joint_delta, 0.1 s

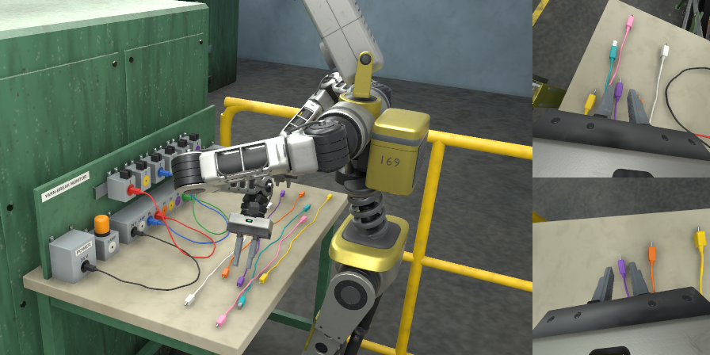R joints 83 54 -125 116 -132 88 -27, 357 -359 54, 12 -57 -81, -98 -21 0, 28. L joints 75 23 -118 118 -106 102 22, 251 182 55, -9 58 -81, 99 16 0, 24. Torso joints 467. Base. Camera -263 1305 809, 35 -85 -38, -91 -40 6

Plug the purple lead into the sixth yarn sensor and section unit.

R478492496469489478503500 L482506486479479482495500 B500500500
